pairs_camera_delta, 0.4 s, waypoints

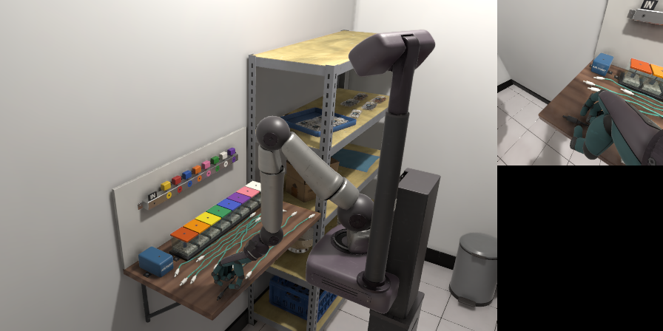R -76 403 1468, -20 98 -2, -91 -17 38, 11, tips 17 29 106, 18 65 108, 6 44 74, -10 40 66, -22 39 59. Base. Camera 1854, 0 -91 -41

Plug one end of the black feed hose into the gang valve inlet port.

position x=-18 y=+35 z=+3 grip=+1 thumb thumb_x=+0 thumb_y=+0 thumb_z=+0 index index_x=+0 index_y=+0 index_z=+0 middle middle_x=+0 middle_y=+0 middle_z=+0 ring ring_x=+0 ring_y=+0 ring_z=-1 little little_x=+0 little_y=+0 little_z=-1 | base forward=+0 left=+1 turn_left=+0.0
